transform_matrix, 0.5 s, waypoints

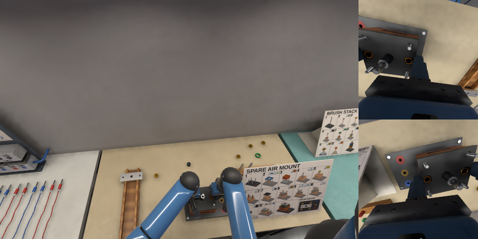R 353 -215 918, 1 9 -100, 1 100 9, 0. L 351 -77 918, 0 -1 -100, 0 100 -1, 0. Base. Camera 109 -9 1765, 67 -7 -74, -11 -99 0
right matrix: -1.000 0.007 0.009 0.353 0.008 0.995 0.095 -0.215 -0.008 0.095 -0.995 0.918; gripper: 0.000
left matrix: -1.000 0.002 0.001 0.351 0.002 1.000 -0.009 -0.077 -0.001 -0.009 -1.000 0.918; gripper: 0.000
base: 0.000 0.000 0.000

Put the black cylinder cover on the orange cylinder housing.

right matrix: -1.000 0.004 0.010 0.353 0.006 0.993 0.121 -0.224 -0.009 0.121 -0.993 0.917
left matrix: -1.000 0.007 0.006 0.353 0.007 0.999 -0.041 -0.070 -0.007 -0.041 -0.999 0.920
